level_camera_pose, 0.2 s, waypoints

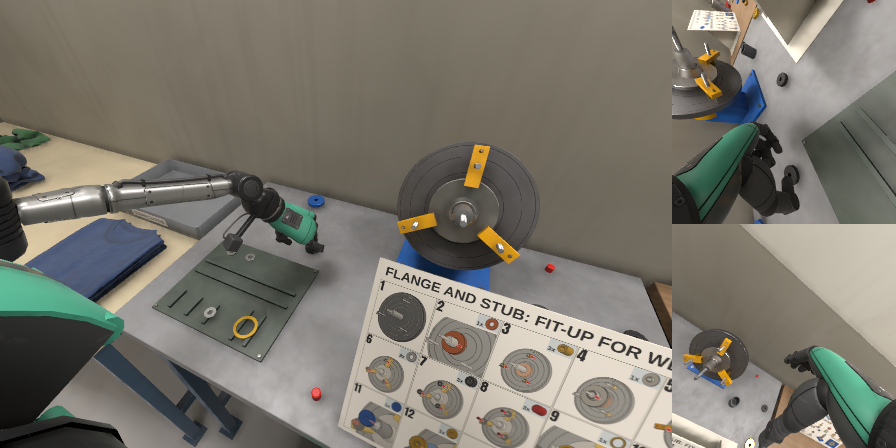R 336 -29 266, 0 100 0, 43 0 90, 96, tips 15 -12 123, 21 106 124, 4 106 125, -13 107 122, -28 104 102. L -93 490 490, -8 91 41, -96 -18 23, 22, tips 16 -21 106, 17 -72 108, 6 -44 75, -10 -40 66, -21 -39 60. Base. Head 26 39. Camera 565, -1 65 76, 100 1 0
R584493316500600500543500590096t500500500i500500500m500500500r500500500l500500500 L477623373492591541404482523022t500500500i500500500m500500500r500500500l500500500 B500500500 E500500

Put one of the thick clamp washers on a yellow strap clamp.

L465626375492595532401487512022
